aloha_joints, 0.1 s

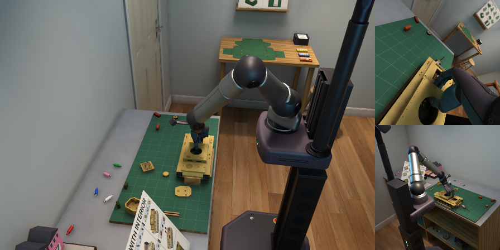R joints -51 50 -44 117 3 35 100, 415 -10 98, -7 7 -100, 1 -100 -7, 27, tips 15 25 124, 24 68 125, 6 68 125, -10 43 56, -22 42 51. Torso joints 800. Base. Camera 291 1112 1010, 12 -81 -58, -99 -15 0
[-0.886, 0.881, -0.772, 2.043, 0.055, 0.605, 1.750, 0.28, 0.015, 0.025, 0.124, 0.024, 0.068, 0.125, 0.006, 0.068, 0.125, -0.010, 0.043, 0.056, -0.022, 0.042, 0.051, 0.800, 0.000, 0.000, 0.000]

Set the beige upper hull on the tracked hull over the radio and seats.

[-0.885, 0.881, -0.771, 2.043, 0.055, 0.605, 1.749, 0.34, 0.015, 0.021, 0.124, 0.024, 0.072, 0.125, 0.006, 0.072, 0.125, -0.010, 0.043, 0.056, -0.021, 0.041, 0.052, 0.800, 0.000, 0.000, 0.000]
